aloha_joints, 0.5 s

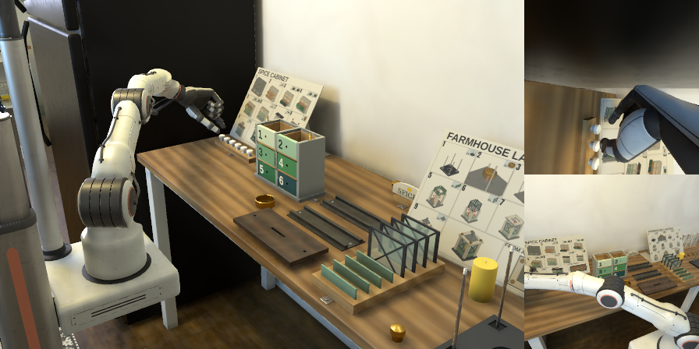R joints -58 59 40 -75 71 2, 665 585 75, 46 -53 -71, 76 65 1, 21, tips 21 37 177, 21 96 178, 9 62 106, -14 57 94, -30 56 85. Torso joints 363. Base. Camera -218 -1162 694, 48 78 -39, 85 -53 -2
[-1.006, 1.030, 0.697, -1.312, 1.234, 0.035, 0.15, 0.021, 0.037, 0.177, 0.021, 0.096, 0.178, 0.009, 0.062, 0.106, -0.014, 0.057, 0.094, -0.030, 0.056, 0.085, 0.363, 0.000, 0.000, 0.000]

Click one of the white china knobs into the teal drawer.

[-0.997, 1.035, 0.725, -1.316, 1.202, 0.072, 0.15, 0.021, 0.037, 0.177, 0.021, 0.096, 0.178, 0.009, 0.062, 0.106, -0.014, 0.057, 0.094, -0.030, 0.056, 0.085, 0.363, 0.000, 0.000, 0.000]
